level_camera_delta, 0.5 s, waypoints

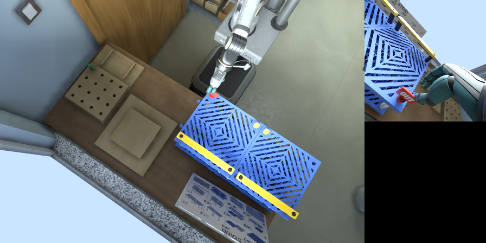R 134 939 358, 0 100 0, -60 0 -80, 23, tips 13 21 105, 17 57 106, 3 57 106. Base. Camera 1264, 0 98 22, 100 1 0

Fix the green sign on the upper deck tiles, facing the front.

R500500500500501500501t500500500i500499500m500500500 B511469500
